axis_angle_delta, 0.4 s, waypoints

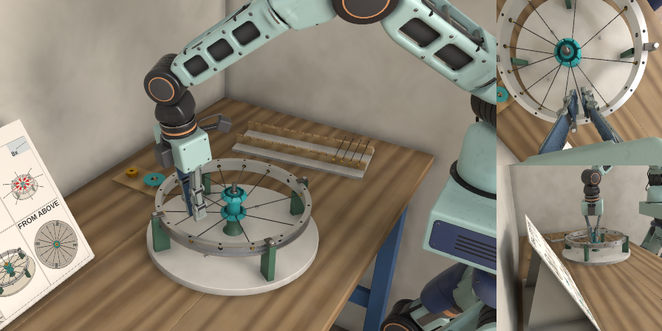R 515 226 108, -6 -15 -99, -92 38 0, 12. Base. Camera -19 967 752, 42 -75 -51, -86 -51 3

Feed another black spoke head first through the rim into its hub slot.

position: 0.5 -1.0 2.0; rotation: -0.84 0.53 -0.14 0.3
base: 0.0 0.0 0.0
